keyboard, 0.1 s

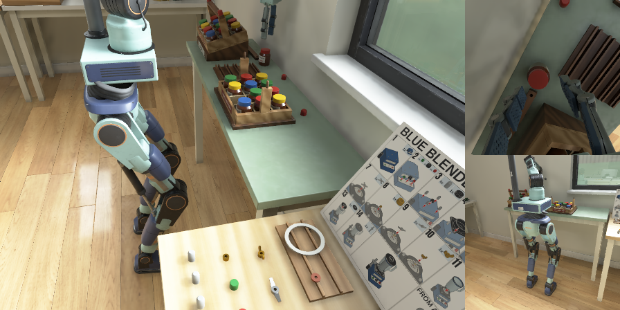R 175 442 1498, -1 100 -2, -50 -2 -86, 60. Base. Camera 1395, 3 60 80, 100 -4 0

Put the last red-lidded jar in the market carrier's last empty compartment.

> f7 w2
